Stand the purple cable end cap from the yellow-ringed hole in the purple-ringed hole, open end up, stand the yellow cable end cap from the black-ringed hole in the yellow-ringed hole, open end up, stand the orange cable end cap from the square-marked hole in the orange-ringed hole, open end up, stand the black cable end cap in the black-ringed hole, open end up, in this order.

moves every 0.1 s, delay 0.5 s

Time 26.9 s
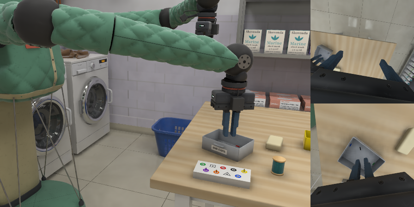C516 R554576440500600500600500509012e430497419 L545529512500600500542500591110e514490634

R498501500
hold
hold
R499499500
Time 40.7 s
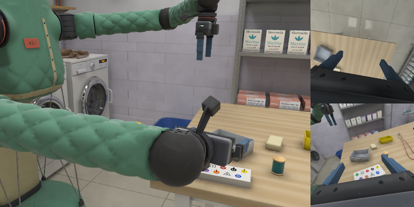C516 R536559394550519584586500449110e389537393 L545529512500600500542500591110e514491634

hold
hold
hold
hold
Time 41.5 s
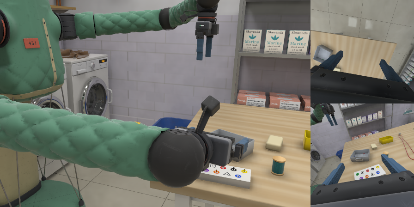C516 R536558394550519585586500449110e389537393 L545529512500600500542500591110e514491634

hold
hold
hold
hold
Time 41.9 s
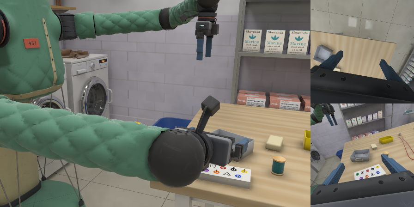C516 R536558394550519585586500449110e389537393 L545529512500600500542500591110e514491634

done
